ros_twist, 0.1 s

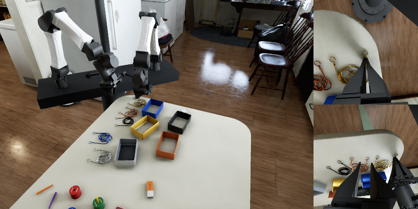R 296 -58 87, 20 34 -92, -60 78 16, 22. L 272 89 12, 0 0 -100, -62 79 0, 2. Camera 1220 -210 679, -74 33 -59, 40 92 2

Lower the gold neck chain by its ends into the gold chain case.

right_twist: {linear: {x: -0.002, y: 0.012, z: -0.018}, angular: {x: -0.13, y: 0.08, z: 0.03}}
right_gripper: {position: 0.022}
left_twist: {linear: {x: -0.004, y: 0.003, z: 0.002}, angular: {x: -0.06, y: -0.08, z: 0.03}}
left_gripper: {position: 0.000}
